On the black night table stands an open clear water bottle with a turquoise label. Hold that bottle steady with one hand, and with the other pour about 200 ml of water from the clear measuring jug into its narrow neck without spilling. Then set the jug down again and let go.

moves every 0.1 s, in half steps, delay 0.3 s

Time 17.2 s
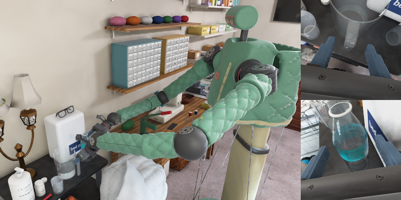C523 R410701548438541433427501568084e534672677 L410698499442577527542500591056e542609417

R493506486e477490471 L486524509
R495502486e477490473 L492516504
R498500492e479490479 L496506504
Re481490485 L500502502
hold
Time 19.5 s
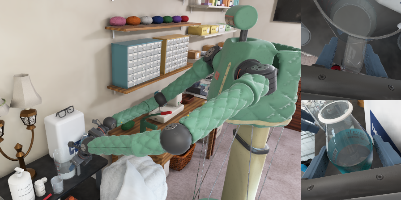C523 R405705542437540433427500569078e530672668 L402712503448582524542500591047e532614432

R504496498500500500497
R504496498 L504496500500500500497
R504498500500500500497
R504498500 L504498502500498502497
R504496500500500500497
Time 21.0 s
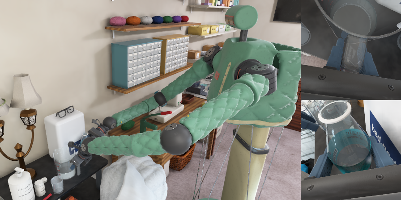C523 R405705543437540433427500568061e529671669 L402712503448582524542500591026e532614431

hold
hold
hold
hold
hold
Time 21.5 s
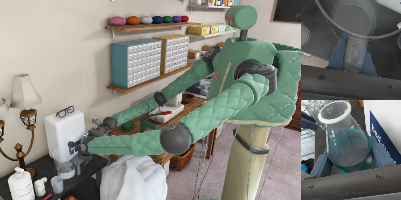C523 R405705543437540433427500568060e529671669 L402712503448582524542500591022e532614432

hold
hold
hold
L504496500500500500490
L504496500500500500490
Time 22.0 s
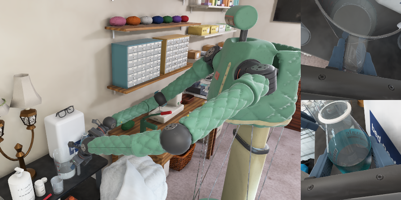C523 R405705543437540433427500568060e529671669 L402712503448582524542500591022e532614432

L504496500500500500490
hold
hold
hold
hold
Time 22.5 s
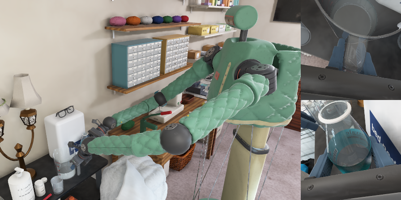C523 R405705543437540433427500568060e529671669 L402712503448582524542500591022e532614431

R504484498 L506486502
R506470498 L506474500
R508454498502498502500 L506454500
R510444500506498504500 L508438500e496478496
R516448497512494507500 L514416497e499466486
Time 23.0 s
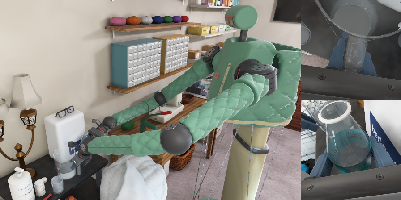C523 R405703542438540433427500568060e529671669 L402711503449583523542500591022e532614431

R522468493514492509500 L518400493500502502500e503460480
R522484493517492511500 L529394487498508498500e509456474
R522492493516492509500 L539396480496514494500e513454471
R522494495518492509500 L549408470492520490500e515454471
R522494495519492511500 L558426463487526489500e515458473
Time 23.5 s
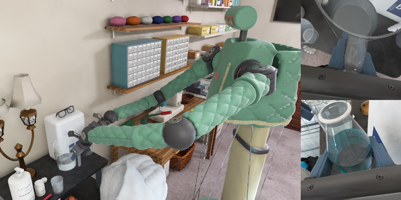C523 R408694541438543434424490565060e528669672 L405693502450583524543500590022e534604425

R520496495517492511500 L564448463487530485500
R520496495516492509500 L563462465487530485500
R520496495516492509500 L563470469485528485500
R520494495516492509500 L567470477483528483500
R518496497514494507500 L572464489481526481500
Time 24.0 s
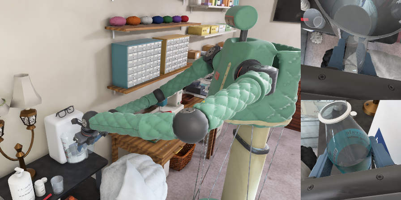C523 R412693540438547437422473556060e526666674 L419675493467591524562502579022e540590414

R514494499510496506500 L576462505481522481500
R508496502504498504500 L577460525479518481500
L574458541479512481500e469464529
L560460549481506485500e466468536
L546468546485502489500e464480538
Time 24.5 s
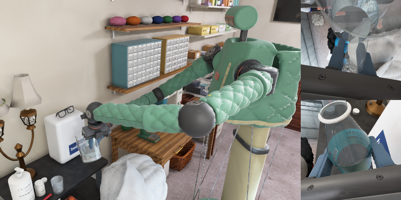C523 R416692539438551440421461548060e525664675 L437667489489599513578501562022e544581410

Re488498491 L532480535490502492500e471492531
L519482523494502494500e475496527
R504500500 L512492509e485508517
Le490506510
hold
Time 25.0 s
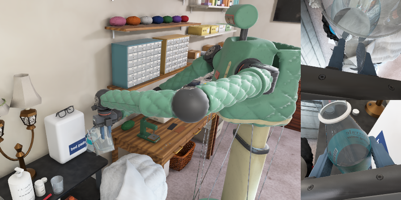C523 R416692539438550440422461548060e525663675 L449660499501600498581501558022e539572415

L504494502
L502492504502500502500
L502494504
R502498502
R502498502
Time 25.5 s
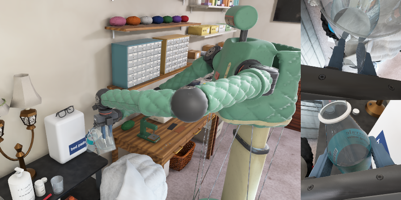C523 R416692539438550440422461548060e525664675 L450660500502600497581500558022e538571416

R502498502
hold
hold
L500492504498500500500
L498488508496500498500
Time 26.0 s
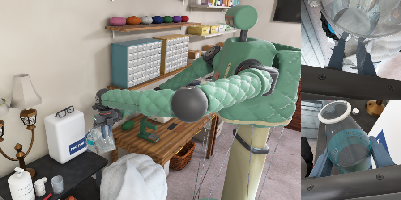C523 R416692539438550440422461548060e525664675 L450660500502600498581500558022e538571416

L495486514492500494500
L491482518490500492500
R502498502 L489480523488500491500
L489478521486498491500
L489480521486500491500
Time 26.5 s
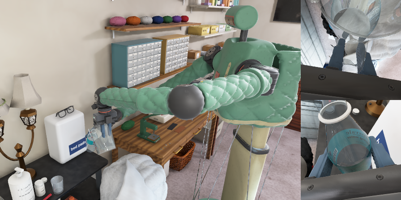C523 R416692539438550440422461548060e525664676 L449659502505600493581500558022e536570419

L491482518488500493500
L495484514492500494500
L496486510494500496500
hold
R504496498
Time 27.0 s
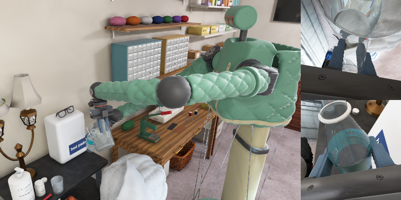C523 R416693539438550440422461548060e525664676 L446655507514597481581500558022e527567430

hold
L502494500500500500500
hold
hold
hold
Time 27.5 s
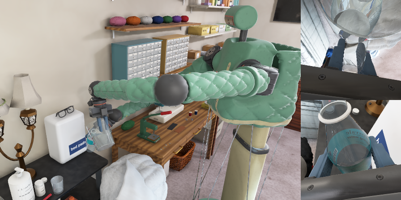C523 R416693539438550440422461548060e525664676 L445655507515597479581500558022e525566433

L504494500
hold
hold
hold
hold
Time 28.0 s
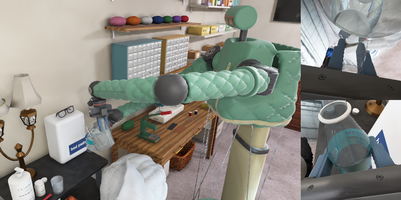C523 R416693539438550440422461548060e525664676 L445655507516596478581500558022e525566434

hold
hold
hold
hold
hold
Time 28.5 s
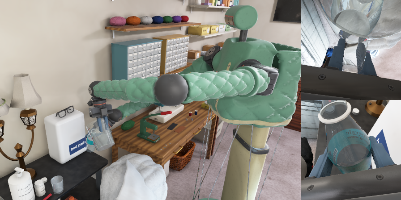C523 R416693539438550440422461548060e525664675 L445655507515596478581500558022e525566434

hold
hold
hold
hold
hold
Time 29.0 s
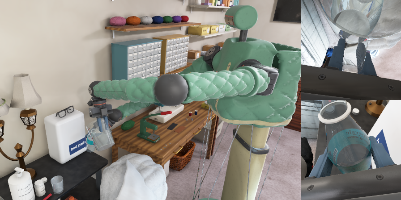C523 R416693539438550440422461548060e525664675 L445655507515596478581500558022e525566434

hold
hold
hold
hold
hold
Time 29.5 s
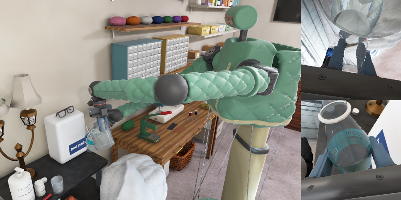C523 R416693539438550440422461548060e525664675 L445655507515596478581500558022e525566434

hold
hold
hold
hold
hold
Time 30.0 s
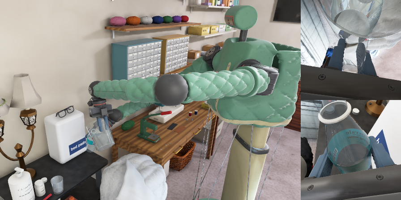C523 R416693539438550440422461548060e525664675 L445655507515596478581500558022e525566434

hold
hold
hold
hold
hold
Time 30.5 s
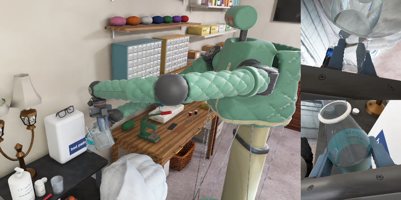C523 R416693539438550440422461548060e525664675 L445655507515596478581500558022e525566434

hold
L498488504494500496500
L496480508488500491500
L495476512485500489500
R502498502 L496478510486500491500
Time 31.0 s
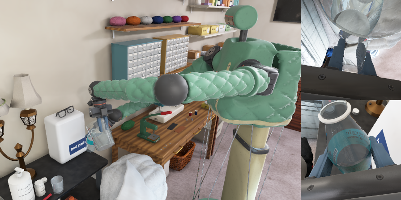C523 R416693539438550440422461548060e525664675 L445655507516596478581500558022e525566434

L496480508488500493500
R504496500 L498480506490500494500
L500484502494500496500
L502488502496500498500
L502492500498500498500
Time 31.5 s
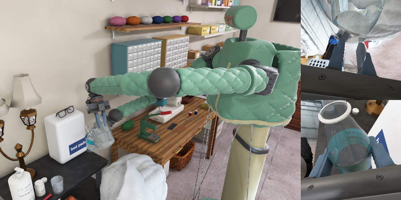C523 R416693540438550440422461548060e525664676 L443651510525591466581500559022e519563443

L502492500
hold
L502492500498500500500
hold
hold
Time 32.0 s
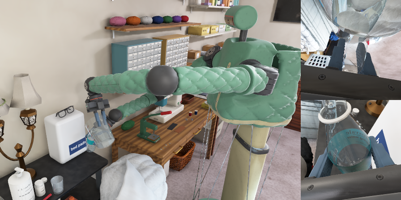C523 R416693540438550440422461548060e525664676 L443649510527589463581500558022e518562447

L502494500500500498500
L502492500
L502492502498500500500
L502492502498500500500
hold
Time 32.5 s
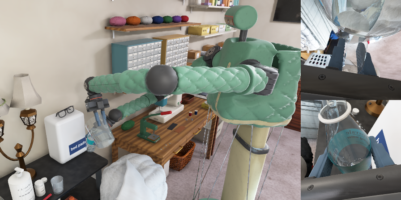C523 R416693540438550440422461548060e525664676 L443649510528588462581500559022e517562448

hold
L504492500498500498500
hold
L502492500
L500494498498500500500
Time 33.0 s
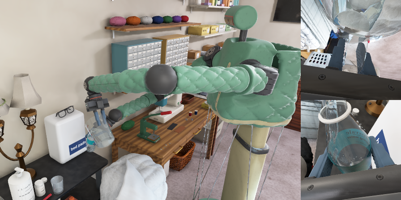C523 R416693540438550440422461548060e525664676 L442648511528588461581500559022e517562449

L502492500
L502492500
L502492500500500500500
hold
L502494500498500498500
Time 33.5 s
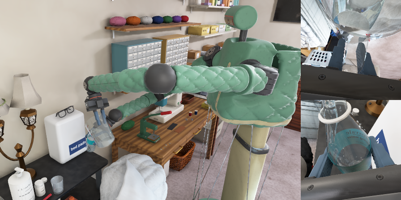C523 R416693540438550440421461548060e525664676 L442648511529587459581500558022e516562450

L502492500
hold
L502492500498500500500
hold
hold
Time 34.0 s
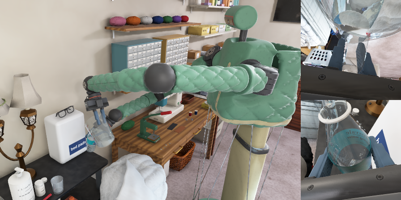C523 R416693540438550440421461548060e525664676 L442647511530586459581500558022e516562451

L502494500500500498500
L502492502498500498500
hold
L502492500
hold
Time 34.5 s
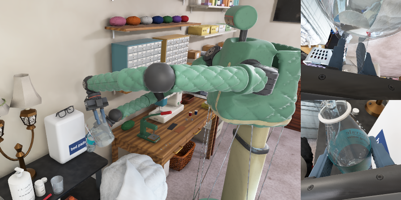C523 R416693540438550440422461548060e525664676 L442647512531585457581500559022e515561452

L502492500498500498500
hold
hold
L502494498498500500500
L502492500e487508527
